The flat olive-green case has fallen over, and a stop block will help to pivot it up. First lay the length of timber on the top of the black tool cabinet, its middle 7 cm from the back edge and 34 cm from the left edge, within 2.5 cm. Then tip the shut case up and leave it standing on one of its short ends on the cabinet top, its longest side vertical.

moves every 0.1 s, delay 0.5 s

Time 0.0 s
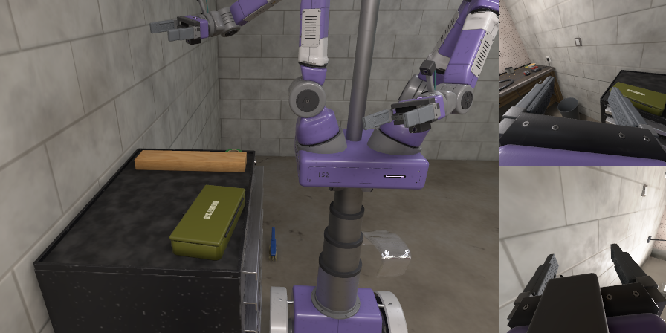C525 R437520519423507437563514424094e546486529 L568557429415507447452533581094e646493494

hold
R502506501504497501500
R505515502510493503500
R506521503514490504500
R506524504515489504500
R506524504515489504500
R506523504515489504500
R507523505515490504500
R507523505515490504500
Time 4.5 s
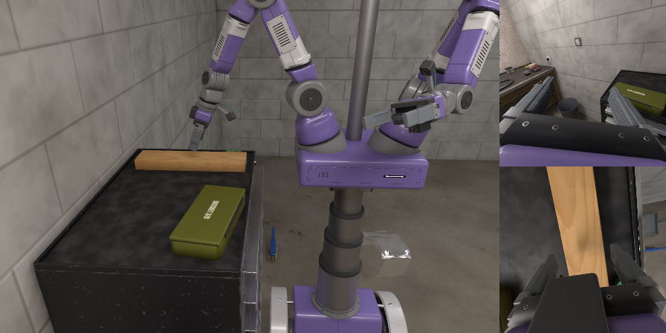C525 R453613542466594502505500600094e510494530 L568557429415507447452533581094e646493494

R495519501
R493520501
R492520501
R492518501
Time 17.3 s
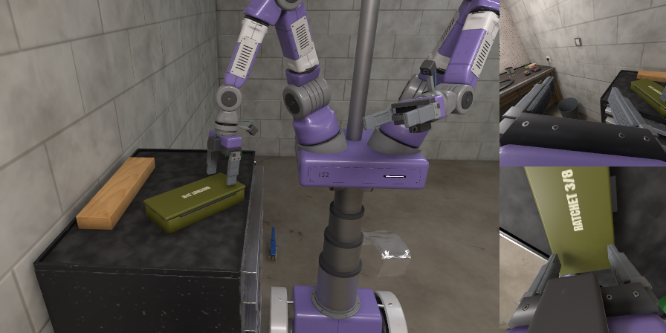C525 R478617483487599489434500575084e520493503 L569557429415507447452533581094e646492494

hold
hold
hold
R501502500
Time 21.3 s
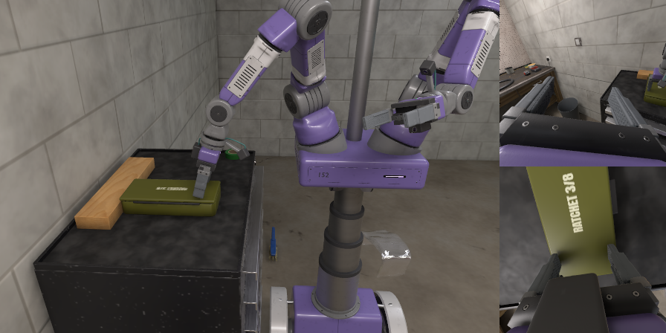C525 R465619473472596502506500600084e531506475 L568557429415507447452533581094e646493494

R538501498496511502460
R544509498497509502460
R542510498497511501467
R526506499492526501500
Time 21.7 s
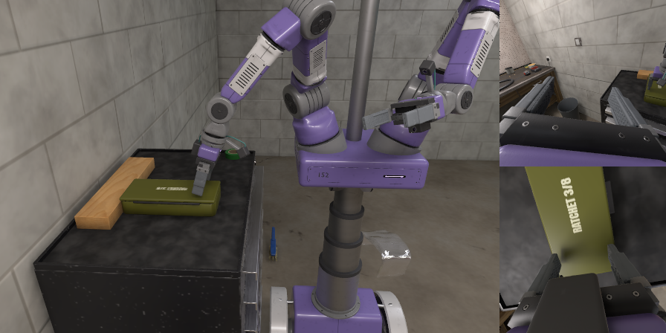C525 R466615473470595502514502599084e534506474 L568557429415507447452533581094e646493494

R509502500486541501500e525517486
R500501500484548501500e520520483
R499501500484549500500
R500500500483549501500
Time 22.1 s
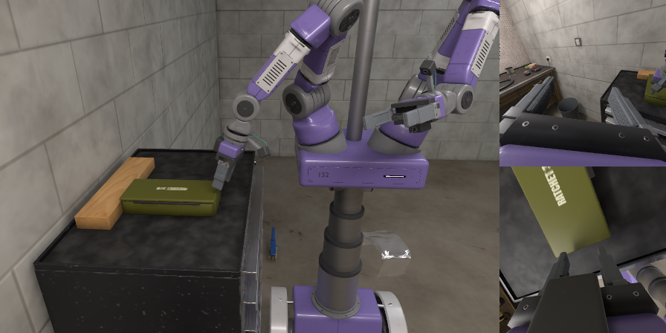C525 R482615473468595502530508595045e549504476 L568557429415507447452533581094e646492494

R500503499484547501500
R500517499488534502500e500518485
R498531500493519503500e489518482
R494527501497509502500e484514485
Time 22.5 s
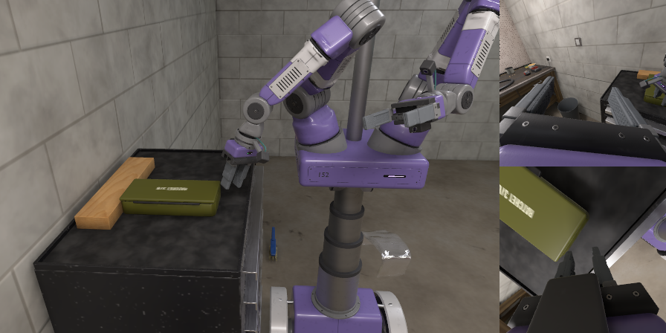C525 R486617472468595502578525558033e560511471 L568557429415507447452533581094e646492494

R491515501
R491506501
R492501500
R491500500
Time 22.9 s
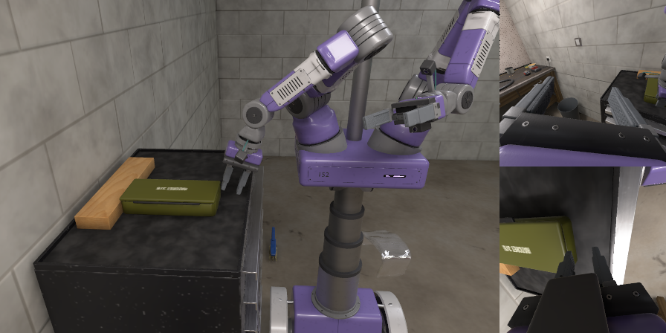C525 R486622472467594502594533499033e564518465 L569557429415507447452533581094e646492494

R491500500
R492500501
R493500501
R493500501
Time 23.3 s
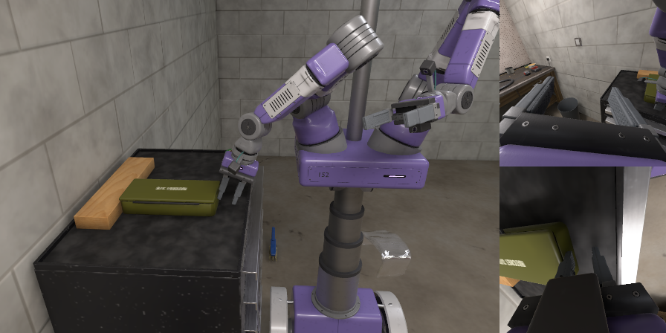C525 R483628473466594502594534494033e558523460 L569557429415507447452533581094e646492494

R493500500
R492500500
R491500499
hold
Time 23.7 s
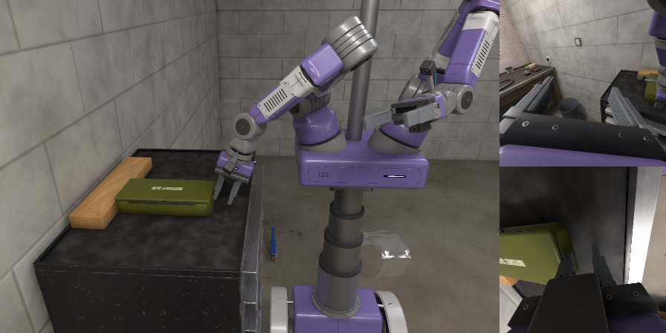C525 R480628473466594502594534494033e555523459 L569557429415507447452533581094e646492494

hold
hold
R494496499
R495491499
